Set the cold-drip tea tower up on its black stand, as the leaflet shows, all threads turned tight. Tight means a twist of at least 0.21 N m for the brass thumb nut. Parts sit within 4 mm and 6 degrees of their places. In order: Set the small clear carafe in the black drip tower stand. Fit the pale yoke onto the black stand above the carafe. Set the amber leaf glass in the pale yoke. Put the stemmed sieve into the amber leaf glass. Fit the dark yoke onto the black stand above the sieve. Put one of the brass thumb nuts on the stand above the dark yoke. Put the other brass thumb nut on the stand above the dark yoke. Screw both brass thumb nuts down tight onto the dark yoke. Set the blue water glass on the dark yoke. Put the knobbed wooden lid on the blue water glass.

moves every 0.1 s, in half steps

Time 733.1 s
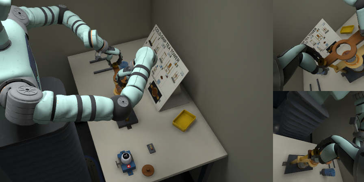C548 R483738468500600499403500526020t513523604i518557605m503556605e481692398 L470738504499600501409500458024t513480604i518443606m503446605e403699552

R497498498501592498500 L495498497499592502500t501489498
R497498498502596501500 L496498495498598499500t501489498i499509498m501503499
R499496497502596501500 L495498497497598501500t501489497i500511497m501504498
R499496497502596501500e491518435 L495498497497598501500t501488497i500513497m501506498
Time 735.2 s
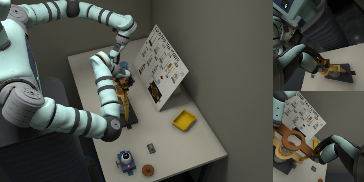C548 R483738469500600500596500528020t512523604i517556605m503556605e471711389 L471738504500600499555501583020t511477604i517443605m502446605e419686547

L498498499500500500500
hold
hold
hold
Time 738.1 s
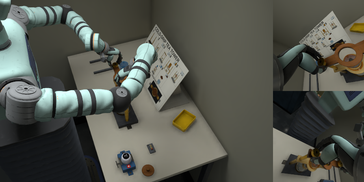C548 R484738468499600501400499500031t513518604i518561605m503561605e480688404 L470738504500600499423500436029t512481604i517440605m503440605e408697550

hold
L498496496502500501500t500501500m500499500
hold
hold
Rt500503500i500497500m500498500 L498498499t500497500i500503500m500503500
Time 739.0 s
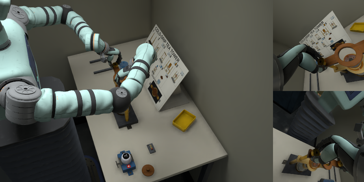C548 R483738468500600500400500503024t512521605i518558605m503557605e480688403 L470738503499600500422500437024t512479605i518442606m503444605e408697549

R499496497500514500500t501504499i500496499m501499500 L497498498500516500500m500505500
R499496497500530500500t502511497i500491499m501497499 L497498498500530500500t500495498i500506498m500501499
R498498496500550500500t502516496i499489498m501496498 L498496496500550500500t501486496i500511497m500502498
R498498496500574500500t502516495i499488497m500495497 L498498496500574500500t502480494i499515495m501505497
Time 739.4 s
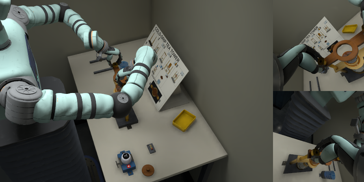C548 R483738468500600500402500520022t512522604i518557605m504557606e481690397 L470738504499600500412499452022t513479604i518443606m503446605e404695553

R498498496500592500500t502517495m500494498 L496498495499592502500t501486497i499511497m501504498
R498498496502598501500t502515496m500496499 L496496495499598502500i499512497
R498498496502596501500t502517495i499488496m500495498 L495496497498598499500t502485496i500514496m500505498
R497498498501596498500e495512437 L495496497497596501500t502484495i500516495m500507498
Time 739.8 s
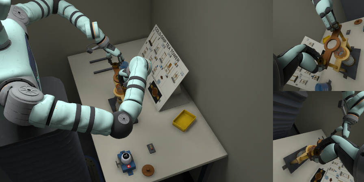C548 R483738468500600500437500577020t512523604i518556605m503556605e482694380 L470738504498600501402498518021t512477604i517442606m503445605e394687560

R497498498501596498500 L495496497497596501500t503483495
R498496499502596501500t503518494 L497498498497596501500
R498496499502596501500e492514483 L496496500499596502500
R498498499500594500500 L494496498499596502500
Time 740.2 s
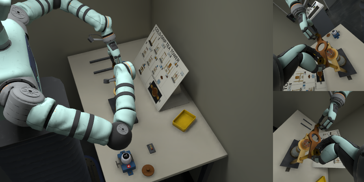C548 R483738468500600500513500599020t512523604i518556605m503556605e481696372 L470738504499600501445499584020t512476604i518443606m503445605e397683560

R498498499500596500500 L494498498499596502500
R497496501501598498500 L494496498499598502500
R497496501501598498500 L494496498499598502500
R499496502500596500500 L493496500499598502500
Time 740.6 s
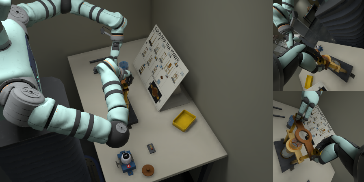C548 R483738468500600500575500566020t513523604i518557605m503556604e478702379 L471738504500600500514500599020t511476604i518443606m503445605e410685554

R499496502500590500500 L493496500501592503500
R499496502498556499500 L494496501502558501500
R497496501498520499500
Lt505483494
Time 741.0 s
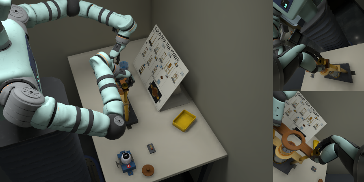C548 R483738468500600501596500528020t513523604i518556605m503555604e475707389 L471738504500600500555500584020t511477604i518444606m503446605e419684547

hold
Rt501513497i499492498m500498500 L497496501500500500500
hold
hold
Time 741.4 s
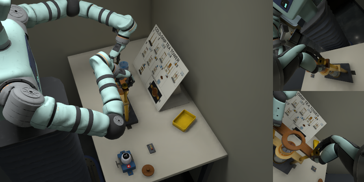C548 R483738468500600500596500528021t512522604i518556605m503556605e475706389 L471738503500600499555500584020t512477604i519443606m503446605e419684547

hold
L498498499500500500500
Lt505482495i498516495
L497496501
hold
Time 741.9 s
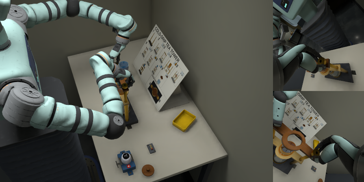C548 R483738468500600500596500528021t512523604i518556605m503556605e475706389 L471738503501600499555500584020t513477604i517443606m503446605e419685547

L498498499500500500500
hold
hold
hold
hold
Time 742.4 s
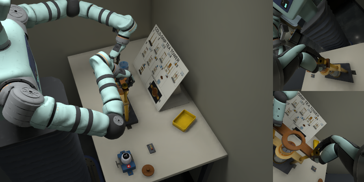C548 R483738468500600500596500528021t512522604i518556605m503556605e475706389 L471738503501600499555501584020t514477604i517443606m503447605e419685547

R498496499500496500500t501507498i500495499m500498499 L494496501502496501500t501490497i500509497m501502499
R498496499500490500500t500501500i500499500m500499500 L491496504503490502500t500499500i500501500m500501500
R498496499501472498500t500499500i500501500m500501500 L491496504502472501500t501501500i500499500m500499500
R498496499501452498500t500499500i500502500m500502500 L493496503502450501500t501501500i500498500m500499500
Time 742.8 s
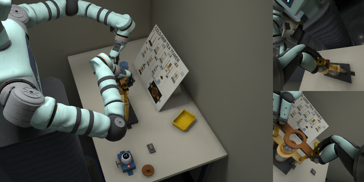C548 R483738468500600500590500543024t513520605i518557605m503556605e476705386 L470738504500600500541500591023t513479605i517442606m502445606e417685549

R497498498500428500500t499499500i500503500m500503500 L494496501500428500500t501501500i500498500m500498500
R497498498500410500500t499499500i500503500m500504500 L494498501500410500500t501502500i500497500m500498499
R497498498500402500500t499498500i500503500m500504500 L497498501500402500500t500504500i500497500m500495499
R499498497500400500500t500498500i500501500 L498498499500400500500t500503500m501496499
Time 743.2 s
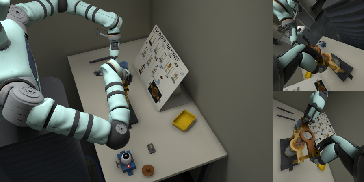C548 R483738468500600499545501589029t512519605i518561605m503560605e480699375 L470738504499600501476499597030t514482605i517439606m502439605e404685557

R500498496502400501500 L499498497501400498500t499502500
R499496497502400501500m501501500 L499498497501402498500i500501500m501499500
R501496498502400501500e508484517 L498496496499402497500m500501501
R501496498501402503500 L498496496499402497500
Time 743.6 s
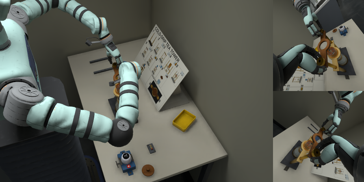C548 R483738468500600499472501596031t512518605i518561605m504561605e482693373 L470738504498600501416498555032t513483605i517439606m503438605e395682562

R498496499501402503500 L499496497499402497500m500501500
R498496499502400501500 L501496498501402498500
R500496500502402501500 L501496498501400498500
R498498499500402500500 L501496498501400498500
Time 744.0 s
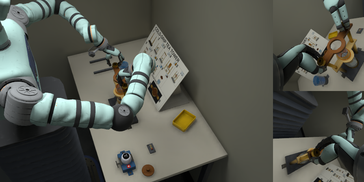C548 R483738468499600500414499552031t512518605i518561605m504562605e483691387 L470738504499600500401499484031t513483605i517439606m503439605e398688558

R498498499499402497500 L501496498503400499500
R498496499501408498500 L499496497503408499500
R497496498500442500500 L500496496503444499500
L499496497503480499500
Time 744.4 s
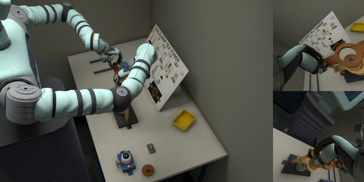C548 R483738468499600501400499502031t512518605i518561605m504562605e481687404 L471738504500600500422500437031t513483605i517439606m503439605e409694550

hold
R498496496499500497500
hold
R498498499t500504500i500497500m500497500 Lt500497500i500505499m500502500
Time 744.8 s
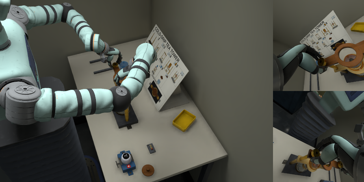C548 R483738468500600501400500500031t512518605i518561605m504562605e481687404 L470738504500600500423500436031t513483605i517439606m503439605e410695550

R498498499500502500500t500506500i500495500m500495500 L499498497t500495500i500507499m500505500
Rt500506500i500495500 L499498497499502502500t500495500
R499498497500504500500t500506500i500499500m500495500 Lt500495500i501500500m500505500
R498498496500506500500t500500499m500495500 L497496498500504500500t500501500i500499500m500505500
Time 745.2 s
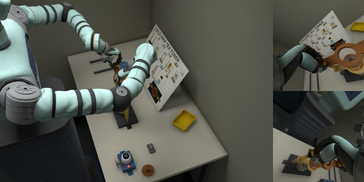C548 R483738468500600500400500503023t512522605i518558606m504557606e481687404 L470738503499600500423499437024t513479605i518442605m503444605e410694550

R498498496500508500500t501505499i500495499m500499500 L497496498501510498500t500501500m500505500
R499498497500514500500t502512496i499490497m500497498 L497498498500516500500t500494498i500504499m500501499
R499498497500532500500t502516496i499490497m500497498 L497498498500530500500t501487497i500509498m500502498
R497498498500550500500m500496498 L498496496500550500500i500508498
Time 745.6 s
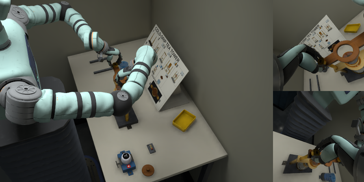C548 R483738468500600500402500521021t512523604i517557605m504557605e481688400 L470738504499600500412499452022t514478604i518443605m503445605e407694552

R498496496500572500500t502516495i500489497m500495498 L498496496500574500500t500488497i500509498m500504499
R498498496500592500500t502517495i500488497 L497498498499592502500t500487497
R497498498500598500500t503518495 L497496498499598502500i499510497m501505498
R497496498502596501500t503519494i499487496m500495498 L497496498498596499500t501485496i499512497m501506498
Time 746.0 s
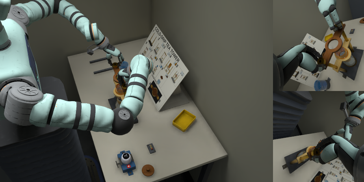C548 R483738468500600499430501571021t512523604i518557605m503556605e483692384 L470738504498600501400498509021t513477604i518442605m503445605e397688559

R497498498503596499500 L496498500498596499500t501484495i499513496
R497498498501596498500 L496496500497596501500t501483494m500507497
R497496498502596501500 L496498500497596501500i499514496
R498496499502594501500 L496498500497596501500t502484495
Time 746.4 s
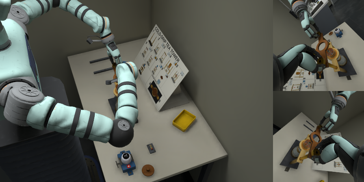C548 R483738468500600500504500600020t512523604i518557605m503556605e483691372 L470738504500600501438499578020t513476604i518442605m503444605e396680561

R497498501500594500500 L496496500499596502500
R497496501500596500500e490532522 L496496500499596502500
R497496501500598500500 L496496500499596502500
R497496501500598500500 L496496500500598500500
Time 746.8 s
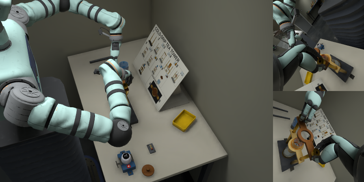C548 R483738468499600500569501573020t512523604i518557605m503556604e481697376 L470738504499600500505500600020t512476604i517443605m502444605e406683556

R499496502499598497500 L496496500500598500500
R499496502498590496500 L496496500500590500500
R499496502499556497500 L496496500502556501500
R499496502498520499500
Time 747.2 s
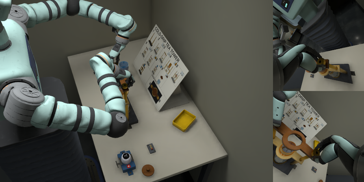C548 R483738468500600502596500529021t511523604i518556605m503556604e478702388 L470738504499600500555501584020t512477604i517444605m503445605e419684548

hold
hold
L497498501500500500500
Rt505520494
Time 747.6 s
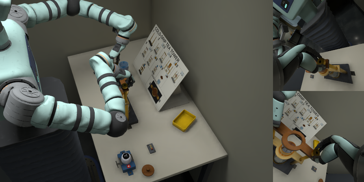C548 R483738468500600501596500528020t511523604i518556605m503556604e478702389 L470738504499600500555501583020t512477604i517444605m503445605e419683547

L496496500
hold
Rt504517495i499489497m500496499 Lt502484496i500510497m501505499
R498496499498496499500t502507499i500496499m500498500 L494496501500496500500t501493499i500504499m500502500
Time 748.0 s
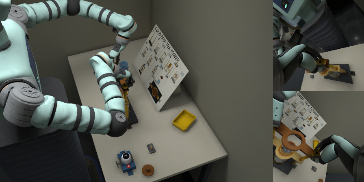C548 R483738468500600501596500528021t511522604i518556605m503556604e478702389 L470738504499600500555501583020t512477604i517444605m503445605e419683547

R498496499498492499500t500499500i500501500m500501500 L494496501503490499500t500501500i500499500m500499500
R498496499498476499500i500501500 L494496501503474499500
R498496499500454500500t499499500i500502500m500502500 L494496501500454500500t501502500i500498500m500498499
R498498499500432500500t499498500i500502500m500503500 L496498500500430500500t501502500i500498500
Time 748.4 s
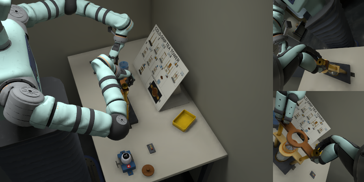C548 R483738469500600501586500552025t512520605i518558605m503557605e479701384 L470738504499600500533500595025t512480605i518442605m502442605e415684550

R497498498499414502500t499497500i500503500m500503500 L498498499503412499500t500503500i500497500m500497500
R498498496500402500500i500502500m500501500 L498498499503402499500t500503500m500498500
R500496496500400500500t501498500m500501500 L499496497500400500500m500498500
R502496497500400500500 L499496497498400499500
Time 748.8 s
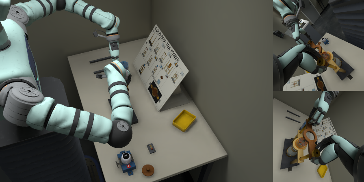C548 R483738468500600499539501592030t511518605i518561605m503559605e482694373 L470738504498600501471498596030t512482605i518439605m502440605e402683558

R501498498502400501500m500501501 L498498499499398497500
R501498498502402501500 L497496498501400498500m501500500
R501496498502402501500t501500500 L496496495501402498500
R501496498501402503500m500501500 L500496496499402497500
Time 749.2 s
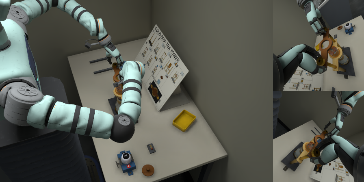C548 R483739468500600500458500591030t512517605i518561605m503561606e484689375 L469739504498600501409498542031t512483605i518438605m503439605e395680562

R498496499500400500500 L502496497499400497500i500501500
R498496499500400500500 L501496498501400498500
R498496499500402500500 L501496498501402498500
R498498499500402500500 L501496498501402498500
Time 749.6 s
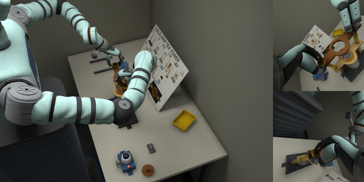C548 R483738468499600501407499538031t513517605i518561605m503561605e483689391 L470738504499600499405499470031t512483605i518439605m503439605e401688557

R498498499500404500500 L499496497503404499500
R498496499499436497500 L498496496503434499500
R498496496499474497500 L498496496503474499500
hold
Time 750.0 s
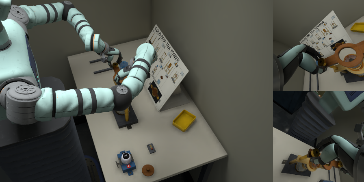C548 R483738468499600501400499500031t513517605i518561605m503561605e481686404 L470738504500600500423500436031t512483605i518439605m503439605e410692551

hold
hold
R498498499
hold
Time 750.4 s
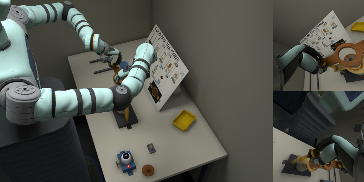C548 R483738468500600501400500500031t513517605i518561605m503561605e481686404 L470738503500600500423500436031t512483605i518439605m503439605e411692550

R498500499
hold
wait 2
Rt500506500i500496500m500495500 Lt501495500i500505500m500504500
R498496499500502500500i500495500 L498498499500502500500
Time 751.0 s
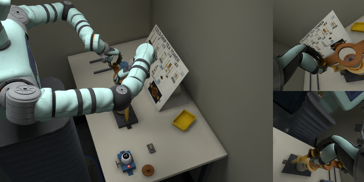C548 R483739468500600501400500500029t513518605i518560605m503561605e481686404 L470738503499600500423500436029t512482605i518440605m503440605e411692550

R498496499500504500500t500506500i500495500m500495500 Lt500495500i500505500m500504500
R499498497500506500500i499500500m500494500 L499498497500504500500t500495500i500500499m500504500
R499498497500508500500t500500499 L499496497500510500500t500500499m500504501
R497498498500514500500t500504499i500496499m501499499 L497496498500516500500m500504501
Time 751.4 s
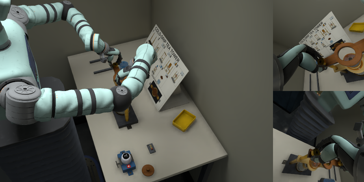C548 R483738468500600500400500505023t513522605i517559606m503556606e481686403 L470738503499600500421500439023t512479605i518442605m503444605e410692551

R497498498500530500500t501512497i500490498m501497498 L497498498500530500500t501494499i500504500m500501500
R499498497500550500500t502519495i500487497m501495498 L498498496500550500500t501487498i500509499m500502498
R498496496500574500500t502515496i500491498m500496499 L497498498500572500500t501481495i499513497m501504497
R498496496500592500500t503516495i499489497m500495498 L497498498499590502500t501481494i499513496m501506497
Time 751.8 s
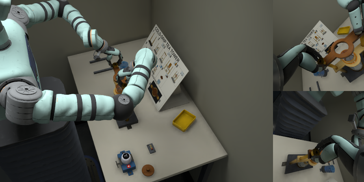C548 R483739468500600500409500541021t512523605i518557606m504555605e483689393 L470738504499600500404499472021t513477604i518442605m503445605e402690556

R498498496500598500500t503518494 L497498498499598502500
R497498498502596501500t504520493i499487496m500494497 L497498498498598499500i500514496
R497496498503596499500 L496498500498598499500
R497496498501596498500m500494498 L496496500497596501500
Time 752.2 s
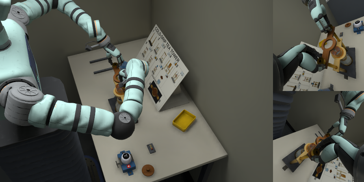C548 R483739468500600499460501591020t512523604i518556605m503555605e484689376 L470738504499600501410499544020t513476604i518442605m503444605e395681562

R497496498502596501500 L496496500497594501500
R496496500502594501500 L496498500499596502500
R496496500500594500500 L496498500499596502500
R494496501500596500500e490534522 L496496500497596501500
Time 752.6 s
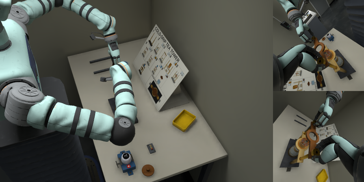C548 R483739468499600500529500596020t512523604i518557605m503555605e483689372 L470738504499600501461499592020t512476604i519442605m503444605e401680560

R496496502500598500500 L496496500498598499500
R496496502501598498500 L496496500500598500500
R496496502499596497500 L496496500500596500500
R498496503498590499500t506520494 L496496500500590500500
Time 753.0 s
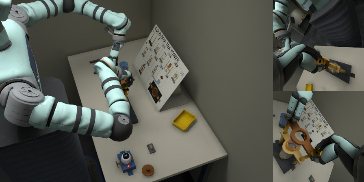C548 R483739468499600501585500552020t511523604i518556605m503555605e481697383 L470738504499600500532501595020t511476604i519443605m503444605e414683552

R498494503498556499500 L496496500502556501500t504482494
R496494502497520498500 L494496501503520499500
L494496501
R496496502498500499500
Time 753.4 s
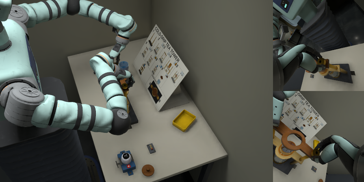C548 R483739468500600501596500529020t512522605i518556605m503555605e479699389 L470738504499600500555500584020t512477604i519444605m504445605e419683548

Lt504481494m500505498
hold
R497496501500500500500 L497498501500500500500
hold
L494496501
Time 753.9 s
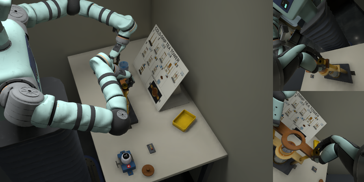C548 R483739468500600502596500529020t512523605i518556605m503555605e479699388 L470738504499600500555501583020t512477604i519444605m503445605e420683547

hold
R496496502t506517495i499490497m500496498 Lt504484495i498511497m500504499
R496496502498496499500t502507498i500496499m500498499 L494496501500496500500t502493499i499505499m500502500
R498496503496490500500t500499500i500501500m500501500 L494496501502490501500t500501500i501500500m500499500
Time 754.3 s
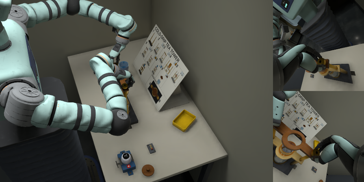C548 R483739468500600502595500531021t512522604i518557605m503555605e479699388 L470738504499600500553501585021t512478604i518443606m503444606e419683548

R498496503496474500500t500499500 L494496501502474501500t500501500i501499500
R497496501498456499500t500499500i500502500m500502500 L494498501501454498500t500501500i500498500m500498500
R497496498500434500500t500499500i500502500m500503500 L494498501501432498500t501502500i500498500m500498500
R497498498500414500500t500496500i500505500m500505500 L496498500502412501500t501503500i500496500m500497500
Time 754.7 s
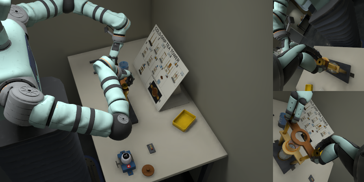C548 R483739469500600500576500565026t512520605i518559605m503558605e481697381 L470738504499600501516500599026t512480605i519441606m503441606e412683553

R499498497500402500500t501496500i500503500 L498496499500402500500i500498500m500497499
R500498496500400500500t501498500 L499496497501400498500
R500498496500402500500 L499498497501400498500
R502498497500402500500 L499498497499400497500
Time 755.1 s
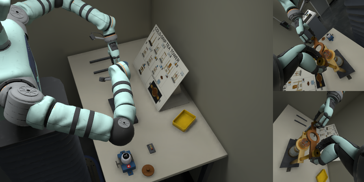C548 R483739468501600500512500599032t512517605i518561605m503561605e483689372 L470739504498600501444498583031t512482604i519439606m503439605e400680560

R502496497499402502500 L498496499499402497500
R501496498501402503500 L498496496500404500500
R500496500502402501500 L499496494500402500500i499500500
R498496499502400501500 L500496496499400497500
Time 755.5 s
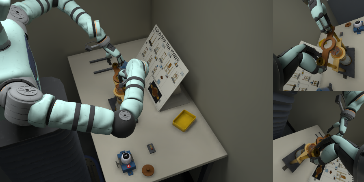C548 R483739468500600500442500581032t512517605i518561605m503561605e484687378 L470739503498600500403498525031t512482604i518439606m503439605e396680561

R498496499500400500500 L501496498502400497500
R500496500500402500500 L501496498501400498500
R498498499498402499500 L501496498501402498500
R498498499498404499500 L501496498503404499500
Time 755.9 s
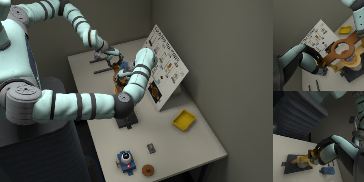C548 R483739468499600501402499521032t512517605i518561605m503561605e483687396 L470739503499600499412499452031t512482604i518439606m503439605e405689555

R499496497498434499500 L499496497503434499500
R499496497499474497500
L498496496502496501500
hold
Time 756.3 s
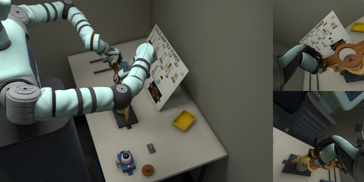C548 R483739468500600501400500500032t512517605i518561605m503561605e481685404 L470738503500600500423500436031t512482604i518439606m503439605e411691551

L497498498502500501500
R499498497500500500500
Rt500506500i500495500m500496500 Lt500495500i500506500m501504501
Ri500494500m500495500
